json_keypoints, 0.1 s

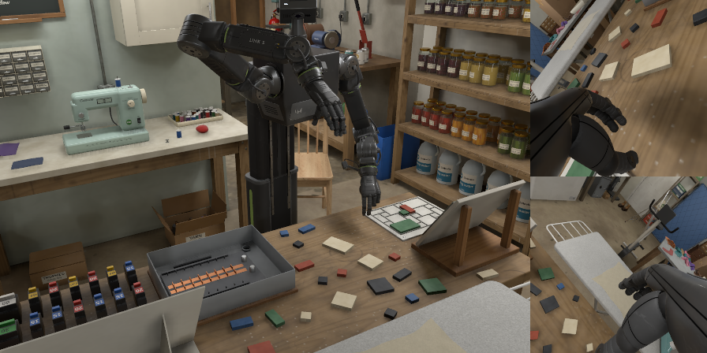R 490 -288 461, 0 0 -100, 100 0 0, 81, tips 13 -10 103, 18 89 104, 3 90 105, -11 90 102, -24 88 86. L 371 24 63, 0 1 -100, -76 66 0, 33, tips 13 -18 104, 20 -63 105, 5 -63 105, -8 -34 54, -18 -33 49. Base. Camera 1303 -1121 837, -73 56 -41, 62 78 -3
{"right": {"points": [490.6, -288.3, 580.8, 440.1, -288.3, 460.9, 540.7, -288.3, 460.7], "thumb": [12.5, -10.3, 103.3], "index": [17.8, 89.0, 104.3], "middle": [3.3, 89.6, 105.3], "ring": [-10.6, 89.9, 102.2], "little": [-23.7, 87.8, 85.8]}, "left": {"points": [370.3, 22.5, 183.4, 351.0, 41.2, 63.5, 390.8, 6.6, 63.3], "thumb": [12.8, -18.0, 104.1], "index": [20.0, -63.2, 105.3], "middle": [5.3, -63.3, 104.8], "ring": [-8.3, -34.0, 54.4], "little": [-18.1, -33.2, 49.0]}, "base": [0.0, 0.0, 0.000]}

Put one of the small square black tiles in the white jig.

{"right": {"points": [490.4, -288.5, 580.7, 440.0, -288.5, 460.8, 540.6, -288.4, 460.7]}, "left": {"points": [355.1, -47.3, 183.9, 337.6, -23.9, 64.0, 372.5, -69.3, 63.7], "thumb": [12.8, -14.6, 104.6], "index": [20.0, -64.1, 105.3], "middle": [5.3, -64.3, 105.3], "ring": [-8.3, -33.6, 54.9], "little": [-17.9, -32.7, 49.5]}}
